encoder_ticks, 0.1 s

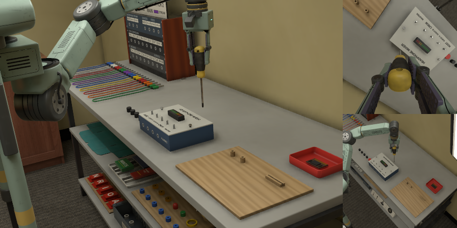R joints -45 118 77 86 62 104 96, 728 -36 262, 0 0 -100, -59 80 0, 31. Torso joints 610. Base. Camera -8 -1182 576, 44 83 -34, 86 -50 -8
1536,3391,2919,3021,2753,3231,3141,31,610,0,0,2048

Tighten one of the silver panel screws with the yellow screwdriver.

1522,3390,2907,3047,2749,3228,2825,19,610,0,0,2048
